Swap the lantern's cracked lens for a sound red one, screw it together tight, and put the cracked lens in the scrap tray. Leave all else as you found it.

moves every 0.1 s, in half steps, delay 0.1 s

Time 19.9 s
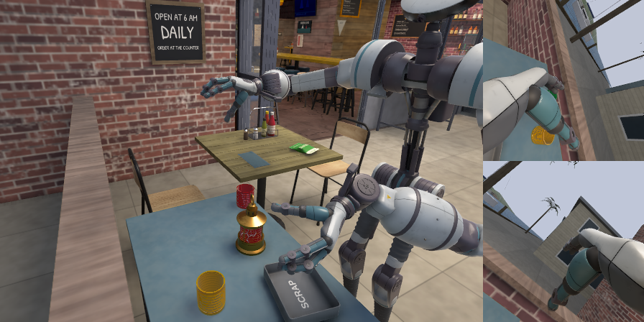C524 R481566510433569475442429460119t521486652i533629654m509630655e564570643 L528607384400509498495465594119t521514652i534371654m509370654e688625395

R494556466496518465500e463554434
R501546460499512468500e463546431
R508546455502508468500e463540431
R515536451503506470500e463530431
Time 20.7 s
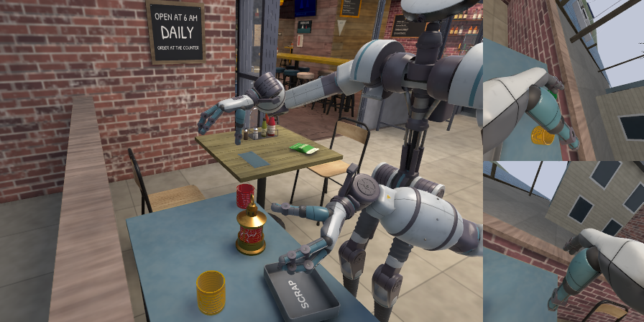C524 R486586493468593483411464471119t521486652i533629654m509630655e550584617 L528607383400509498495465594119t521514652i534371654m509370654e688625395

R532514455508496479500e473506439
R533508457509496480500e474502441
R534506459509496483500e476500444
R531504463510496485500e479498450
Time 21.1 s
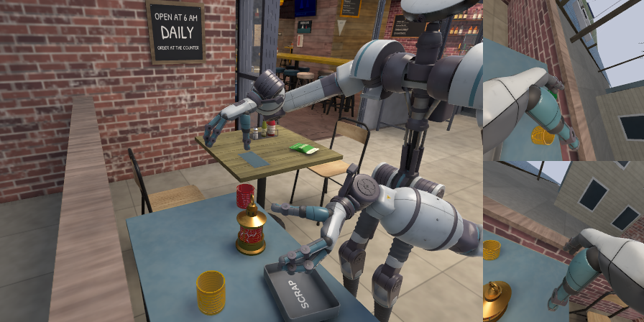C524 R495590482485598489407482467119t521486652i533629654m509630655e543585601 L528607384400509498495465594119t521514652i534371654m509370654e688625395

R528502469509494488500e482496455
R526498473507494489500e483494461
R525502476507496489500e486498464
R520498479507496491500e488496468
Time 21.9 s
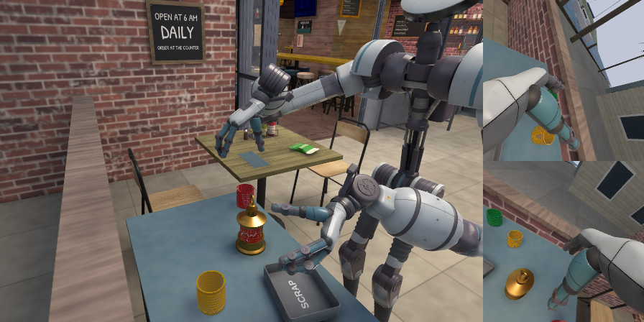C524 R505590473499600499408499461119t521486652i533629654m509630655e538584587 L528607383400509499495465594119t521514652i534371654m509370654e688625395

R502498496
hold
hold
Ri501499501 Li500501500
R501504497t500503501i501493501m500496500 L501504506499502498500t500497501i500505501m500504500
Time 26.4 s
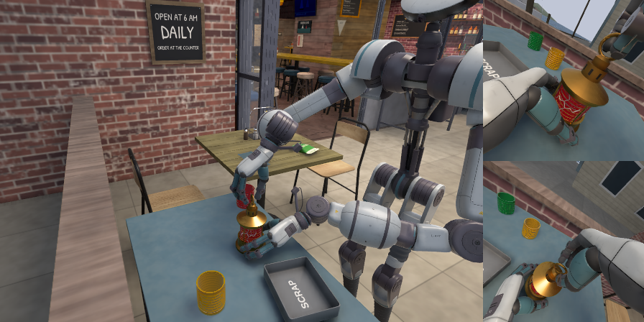C524 R513626457500600500408500461028t521534653i533582654m509582654e545600579 L517668453423556532538500592112t522508653i534376655m509376654e676638419

Ri500492500m500492500 L498500501i500505500m500505500
R500502500t500504500i500496500m500495500 Lt500495500i500505500m500505500e496496493
Rt500503500i500495500m500495500 Lt500495500i500505500m500505500
Rt500503500i500496500 Lt500495500i500505500m500505500
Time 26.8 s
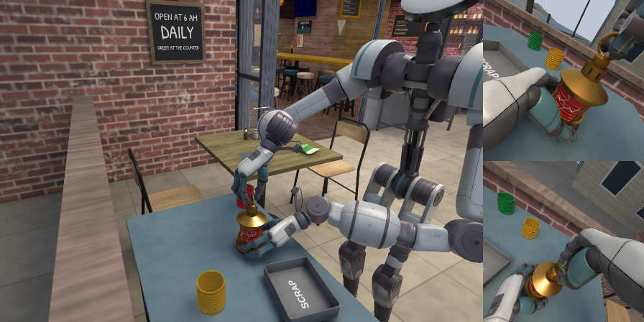C524 R513626457500600500408500461016t522539653i533576654m509575654e546600579 L517668453423556532538500592097t522500653i534384655m509382654e675638419

Rt500503500m500497500 L500502500t500495500i500505500m500505500
Rt500501500i501500500m501500500 Lt499500500i500505500m500499500
Rt500507498i500497499m500496499 Li500505500m500499500
Rt499500500i500499500m500499500 Li500501500
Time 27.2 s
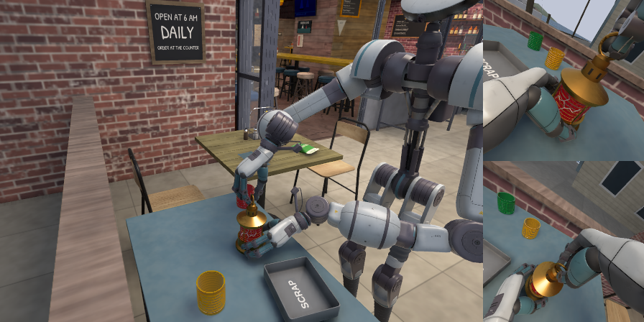C524 R513626457500600500408500461010t522543653i534573654m509572654e546600579 L517668453423556532538500592093t522499653i534389655m509383654e675638419

Rt500501500 Lt500486501i500505500m500507500
Rt501509498i499496499m500496499 Lt501471499i499512500m500514499
Rt502519494i498491497m499492496 Lt502461497i499518500m499519499
Rt499499501i500501501m500502501 L500504500
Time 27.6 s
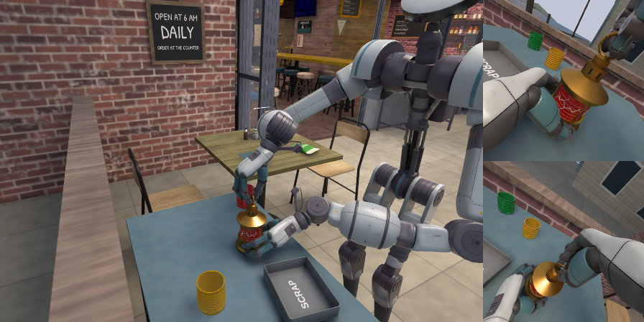C524 R513626457501600500408500461000t523549651i533568653m509567653e546600579 L517669453423556532538500592088t522495653i534390654m510385654e675638419

R497500499501498502500t498494502m500505502 L499510498t502463496i499520499m499520498
R496498500501488502500t498492502i501505501m501506502 L499516498
R496500500500474500500t498494501 L499520498
R496502500500462500500t499498501 L500520500m498518499
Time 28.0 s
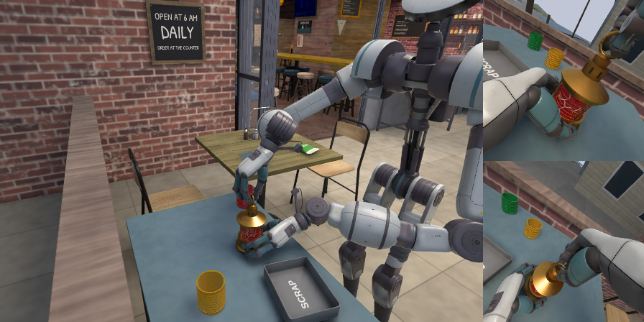C524 R513626457500600500412500452009t521542653i533572654m509572654e545599582 L517669453423555531538501592087t524496653i535391654m511386654e675638419

R496502498500456500500t500501500 L500518500501500497500
R493500497497452499500
R494498494497452499500t500503499
R495498496497452499500e488472526
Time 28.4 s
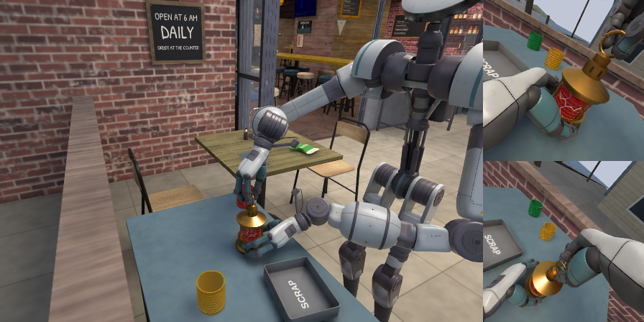C524 R512626457500600500434500425013t524540654i533574655m509573654e544594588 L517669453423556531539502592087t525495653i535390654m511385654e675638419

R497500495499450498500t497506498i501498500
R497498495500450500500t497507498
R496498493500452500500t496507498
R497498495497452499500i500498500
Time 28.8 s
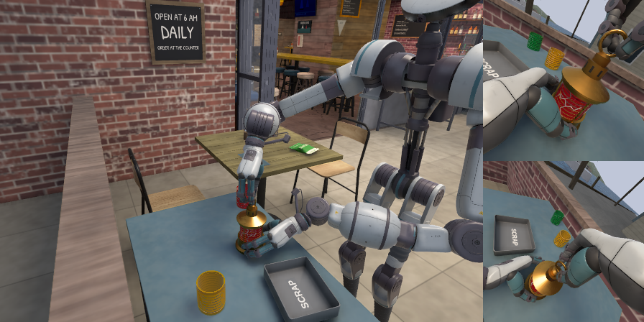C524 R512626456499600501465500406008t521544653i534572655m509573654e541589591 L517669453423556531539502592087t525495653i535390654m511385654e675638419

R495498496497452499500t499504499
R495500496500458500500
R495500496500468500500
R496498498499482498500t500502500i500501500
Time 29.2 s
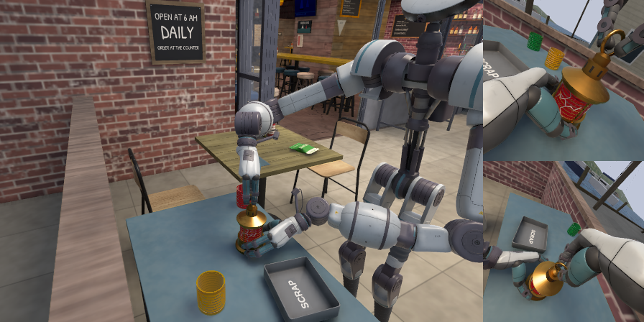C524 R512626456499600500496500400006t520545653i534571655m509573654e539587589 L517669453423556531539502592087t525495653i535390654m511385654e675638419

Rt500501500
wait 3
Rt500500499
R496502498t501500500
R493504497
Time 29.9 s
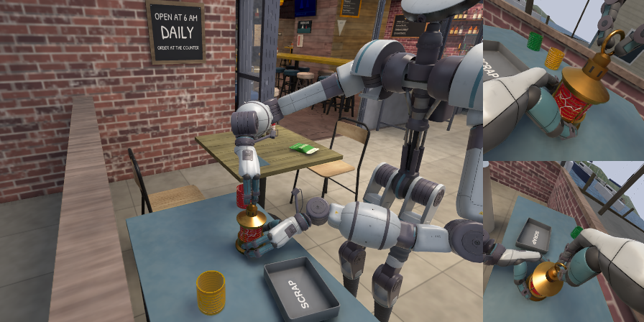C524 R512626456500600499498499400007t521545653i534572655m509573654e539586589 L517669453423556531539502592087t525495653i535390654m511385654e675638419

Rt500499500
hold
hold
R497500499t499496500i500503500m500503500
Rt499492500i500507500m500507500
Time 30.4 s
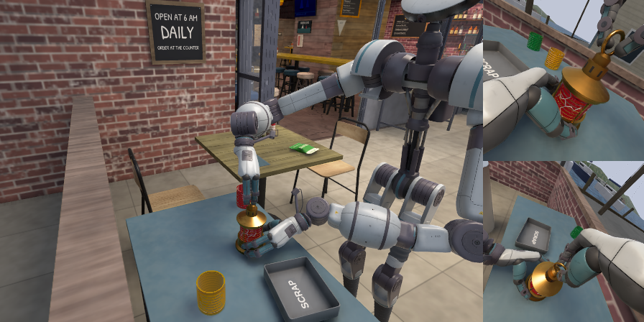C524 R512626455500600499498499400009t522544653i534572655m509573654e539587589 L517669453423556531539502592087t525495653i535390654m511385654e675638419

Rt499489500i500510500m500509500
Rt500489500i500511500m500511500
Rt500489500i500511500m500511500
R498502497503500501500t501492500i500509500m500509500
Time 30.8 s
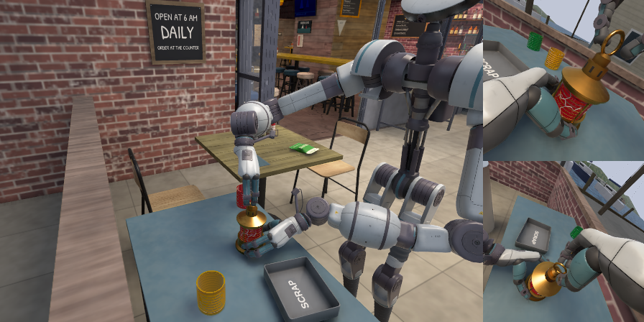C524 R512626455500600499498499400029t521533653i534582655m509582654e539586589 L517669453423556531539502592087t525495653i535390654m511385654e675638419

R499506494509500499500
R501508490513500499500
R502508487521500499500
R501508486523500500500
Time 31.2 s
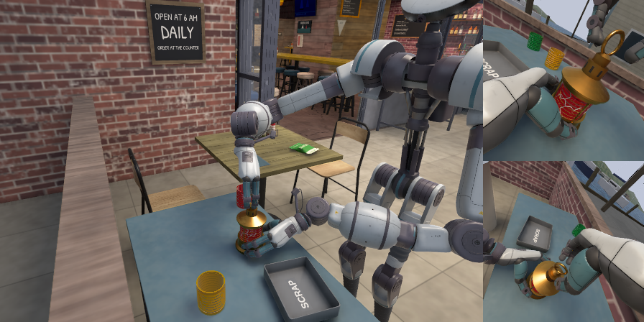C524 R512627455500600507498507400045t522525653i534591655m510591654e537585583 L517669453423556531539502592087t525495653i535390654m511385654e675638419

R502510485525500499500
R502510485525500499500
R501508486522500501500
R500508488517500501500
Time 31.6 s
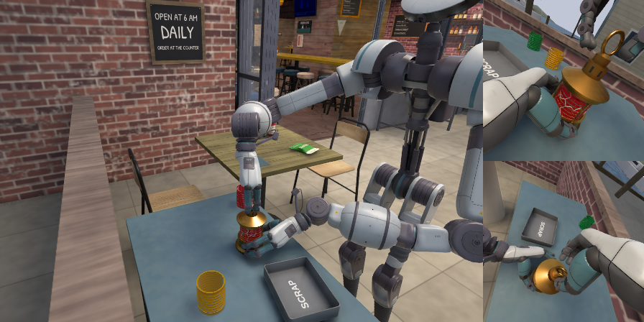C524 R513628452501597525498525403046t522525653i534591655m510591654e534582572 L517669453423556531539502592087t525495653i535390654m511385654e675638419

R499504494510500501500
R499502498504500500500
hold
R497502499
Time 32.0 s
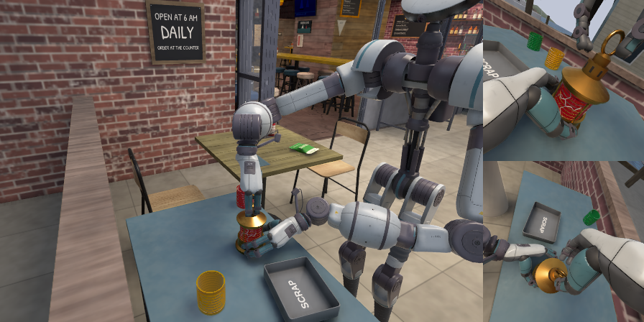C524 R513629452500595531498531405046t522525653i534591655m510591654e534581568 L517669453423556531539502592087t525495653i535390654m511385654e675638419

R493502497
R483500491500498500500
R472500484
R474500472499498498500
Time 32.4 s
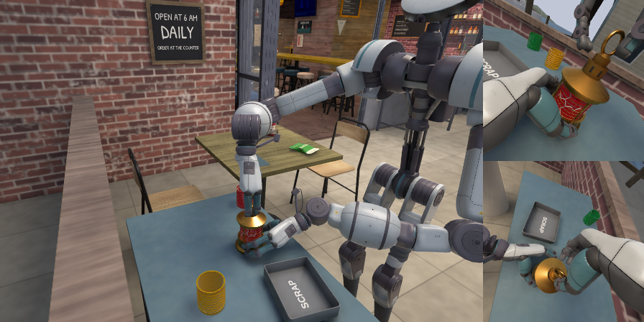C524 R511628451500595531499531405046t522525653i534591655m510591654e533581566 L517669453423556531539502592087t525495653i535390654m511385654e675638419

R485502463499496498500t499500500
R502502461500496500500t498501500
R517502466501496502500t499502500e499494475
R530500480t500503500
